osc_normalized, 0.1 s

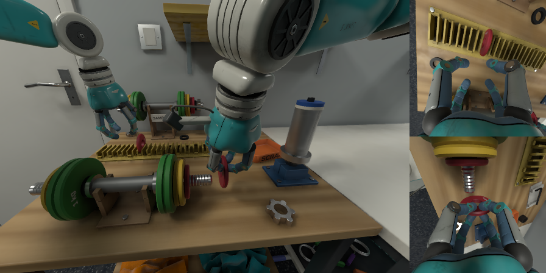R 377 -116 95, 34 -5 -94, 54 -81 24, 10, tips 0 -11 122, 12 0 122, 0 12 122, -12 0 122. L 578 111 114, 21 -11 -97, 77 -60 23, 45, tips 0 29 123, 29 0 123, 0 -29 123, -29 0 123. Base. Head -14 24. Camera 167 -23 252, 89 -22 -40, -25 -97 0

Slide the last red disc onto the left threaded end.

[-0.018, 0.008, -0.020, -0.005, 0.005, 0.001, 1.00, 0.000, 0.000, 0.000, 0.000, 0.000, 0.000, 0.000, 0.000, 0.000, 0.000, 0.000, 0.000, 0.032, -0.023, -0.005, -0.042, 0.012, 0.266, 0.28, 0.000, 0.000, 0.000, 0.000, 0.000, 0.000, 0.000, 0.000, 0.000, 0.000, 0.000, 0.000, 0.000, 0.000, 0.000, 0.000, 0.000]
